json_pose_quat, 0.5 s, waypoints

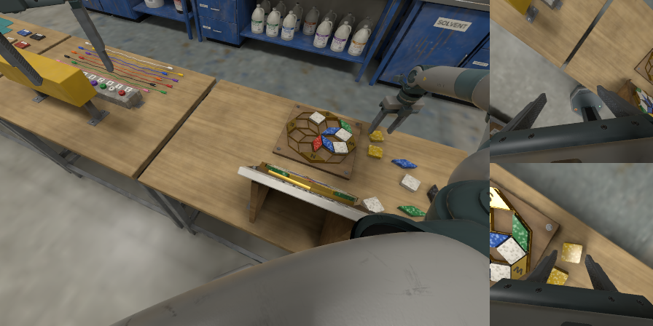R 494 -779 52, 0 0 -100, -35 -94 -1, 70. L 621 174 470, 0 0 -100, 0 -100 0, 128. Base. Head -20 57. Camera 121 -26 735, 51 -19 -84, -34 -94 0
{"right": {"position": [0.494, -0.779, 0.052], "rotation": [0.003, -0.984, 0.177, -0.001], "gripper": 0.070}, "left": {"position": [0.621, 0.174, 0.470], "rotation": [0.001, -1.000, 0.000, 0.001], "gripper": 0.128}, "base": [0.000, 0.000, 0.000], "head": [-0.349, 0.994]}

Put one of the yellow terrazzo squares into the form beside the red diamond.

{"right": {"position": [0.495, -0.780, 0.024]}, "left": {"position": [0.621, 0.173, 0.469]}, "base": [0.000, 0.000, 0.001], "head": [-0.348, 0.993]}
